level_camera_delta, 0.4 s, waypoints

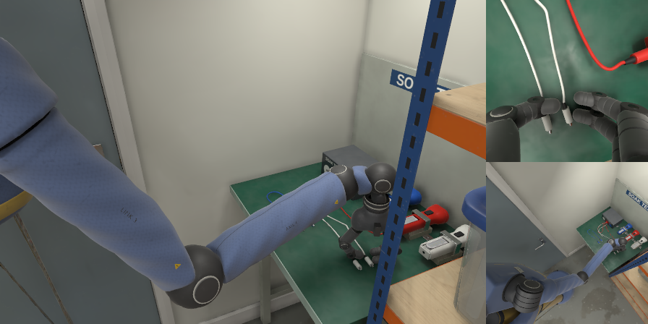R 311 746 730, 0 100 0, 99 0 -10, 20, tips 0 -22 158, 15 20 160, -15 21 160. Base. Camera 748, -2 50 87, 100 5 0

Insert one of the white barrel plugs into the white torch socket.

R499500499500500500497t500502500i500498500m500498500
